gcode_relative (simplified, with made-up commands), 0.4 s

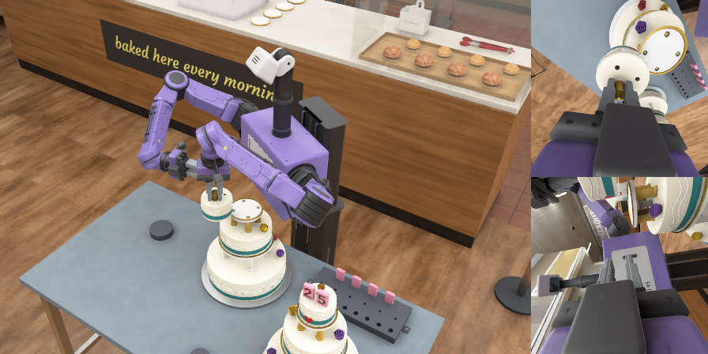R 327 -21 1070, -66 75 1, -1 0 -100, 22. L 368 173 1127, 1 -1 -100, -91 40 -1, 19. Base. Camera 813 1378 2202, -36 -70 -62, -89 45 1

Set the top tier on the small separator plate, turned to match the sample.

T2 G91 G1 X-67.4 Y-3.8 Z-2.6 A0.0 B-0.1 C-11.2 S0.0
